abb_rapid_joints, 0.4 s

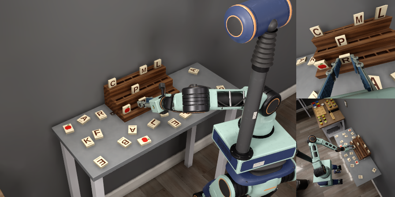R joints -105 66 -55 132 11 -32 60, 458 346 62, 82 26 -51, 30 -95 0, 39. Torso joints 383. Base. Camera -923 831 1245, 74 -27 -62, -34 -94 0
MoveAbsJ [-104.7,65.9,-55.1,131.6,10.6,-32.4,59.9], vmax, fine, tool0;
g_MoveTo 39.2;
Set_torso [382.7];
Set_base [0.0,0.0,0.0];

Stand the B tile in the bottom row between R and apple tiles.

g_MoveTo 52.7;
